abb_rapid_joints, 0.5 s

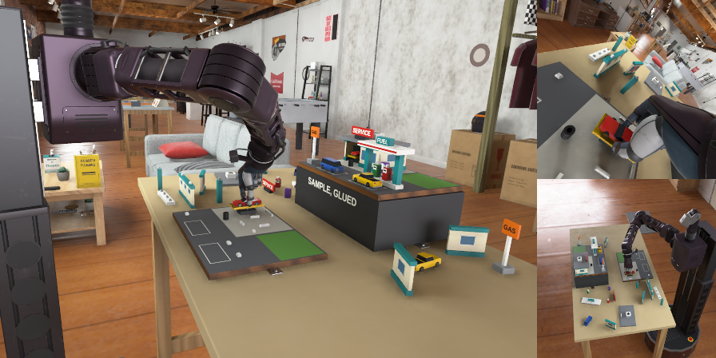R joints 97 75 -125 119 109 -36 -51, 367 -209 896, -1 0 -100, 24 97 0, 15, tips 12 20 104, 13 57 106, 5 38 53, -8 35 47, -18 35 43. Torso joints 683. Base. Camera -141 -986 1187, 58 78 -25, 81 -59 3
MoveAbsJ [97.3,74.7,-124.8,118.7,108.7,-36.2,-50.5], vmax, fine, tool0;
g_MoveTo 15.1;
Set_thumb [12.3,19.9,104.4];
Set_index [12.6,57.4,105.5];
Set_middle [5.3,37.7,52.6];
Set_ring [-8.0,35.3,47.4];
Set_little [-18.2,34.6,43.0];
Set_torso [682.7];
Set_base [0.0,0.0,0.0];

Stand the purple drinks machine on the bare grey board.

MoveAbsJ [97.3,74.6,-124.8,118.6,108.6,-36.1,-50.6], vmax, fine, tool0;
g_MoveTo 23.3;
Set_thumb [12.3,14.5,104.5];
Set_index [12.6,63.9,105.6];
Set_middle [5.3,36.0,59.5];
Set_ring [-8.0,34.2,52.6];
Set_little [-18.1,33.4,47.1];
